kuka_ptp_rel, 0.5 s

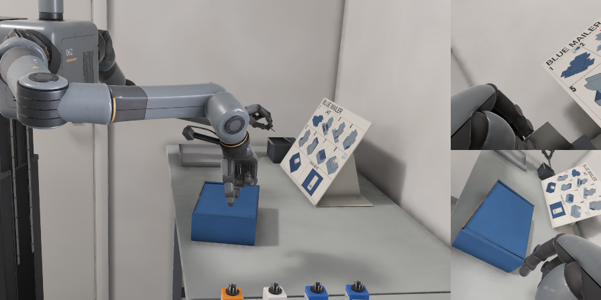R joints 52 66 -51 96 101 -63 -49, 598 -218 170, 7 -9 -99, 17 98 -7, 32, tips 17 13 124, 27 79 125, 6 44 75, -13 40 67. L joints -4 50 5 73 57 11 -5, 581 680 134, 76 25 -60, -57 -19 -80, 0, tips 17 -41 123, 24 -54 124, 6 -53 125, -14 -42 56. Torso joints 748. Base. Camera 757 -1373 600, -16 95 -27, 98 18 5

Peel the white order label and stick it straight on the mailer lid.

R: PTP_REL {A1 0.00, A2 0.01, A3 0.03, A4 -0.19, A5 0.09, A6 -0.10, A7 -0.19}
R: GRIP(32.0)
L: PTP_REL {A1 -2.39, A2 -15.94, A3 18.63, A4 27.15, A5 -22.66, A6 -35.97, A7 6.88}
